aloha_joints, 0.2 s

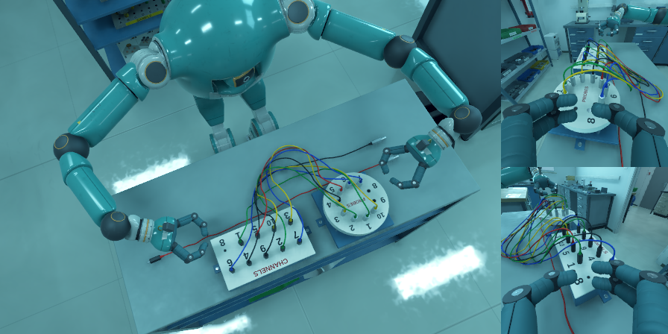R joints 65 83 -23 90 134 -53 29, 616 -258 125, 41 81 -41, 91 -41 10, 18, tips 0 -18 129, 12 17 130, -12 17 130. L joints 88 68 -30 61 130 -82 18, 652 244 149, 16 -88 -44, -99 -14 -9, 17, tips 0 18 129, 12 -17 131, -12 -17 131. Torso joints 337. Base. Camera 863 -158 1121, -37 8 -93, 37 93 -7
[1.537, 1.188, -0.529, 1.072, 2.274, -1.429, 0.312, 0.14, 0.000, 0.018, 0.129, 0.012, -0.017, 0.131, -0.012, -0.017, 0.131, 1.128, 1.454, -0.396, 1.578, 2.340, -0.922, 0.498, 0.14, 0.000, -0.018, 0.129, 0.012, 0.017, 0.130, -0.012, 0.017, 0.130, 0.337, 0.000, 0.000, 0.000]

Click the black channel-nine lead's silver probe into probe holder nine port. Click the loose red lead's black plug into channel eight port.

[1.566, 1.266, -0.570, 1.184, 2.192, -1.454, 0.392, 0.14, 0.000, 0.017, 0.129, 0.012, -0.017, 0.131, -0.012, -0.017, 0.130, 1.243, 1.493, -0.465, 1.531, 2.247, -1.068, 0.533, 0.14, 0.000, -0.019, 0.129, 0.012, 0.017, 0.130, -0.012, 0.016, 0.130, 0.337, 0.000, 0.000, 0.000]
